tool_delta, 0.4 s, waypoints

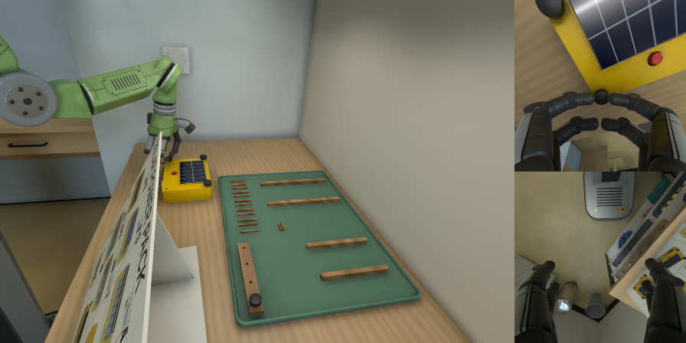R -449 179 55, 0 100 0, 68 0 73, 126, tips 18 -74 147, 18 74 147, -18 74 147, -18 -74 147. L -268 390 754, -15 99 3, -22 0 -98, 16, tips 18 17 129, 18 -15 128, -18 -9 125, -18 9 125. Base. Camera 1237, 2 49 87, 100 -5 0

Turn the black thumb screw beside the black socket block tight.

R500500501500500500500r500500500 L506487499515500597485t500492497i500510496m500503500r500496500 B500499500
